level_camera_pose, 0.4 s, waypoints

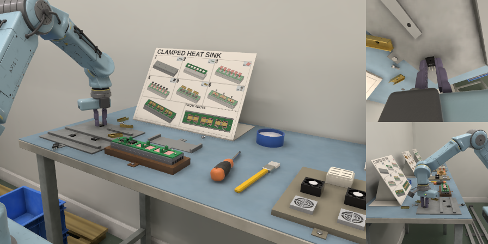R -279 321 1075, 1 100 0, -85 0 -53, 15. Base. Camera 335, 0 28 96, 100 -2 0
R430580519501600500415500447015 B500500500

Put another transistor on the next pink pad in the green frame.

R431571517501600500417500444010
